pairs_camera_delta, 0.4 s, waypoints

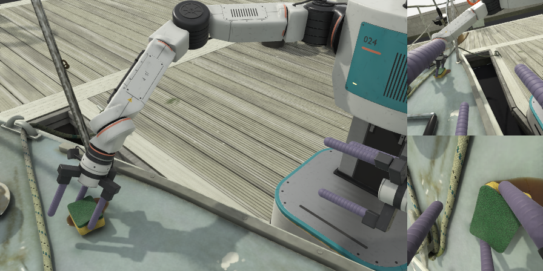R -316 189 900, -44 87 23, -13 -32 94, 95. L 248 48 686, -68 -34 65, 73 -40 56, 116. Camera 1193, 0 -82 -57

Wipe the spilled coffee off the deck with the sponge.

R: position x=-11 y=+11 z=+9 rotation rx=-0.1 ry=-0.1 rz=+0.3 grip=-5 | L: position x=+1 y=+0 z=+0
